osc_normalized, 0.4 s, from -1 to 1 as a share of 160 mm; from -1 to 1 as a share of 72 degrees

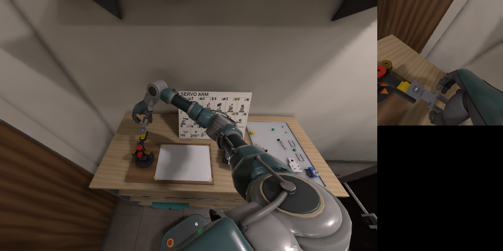R 645 -53 178, -1 2 -100, 52 85 1, 45, tips 15 16 124, 23 77 125, 6 76 125, -10 41 64, -22 40 57. Base. Head -29 50. Camera 122 -41 694, 56 -31 -77, -49 -87 0

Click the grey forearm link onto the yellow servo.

[-0.260, 0.152, 0.102, -0.008, -0.003, 0.007, 0.05, 0.000, 0.000, 0.000, 0.000, 0.000, 0.000, 0.000, 0.000, 0.000, 0.000, -0.006, 0.009, 0.000, 0.000, 0.000, 0.000, 0.000, 0.000, 0.000, 0.000]
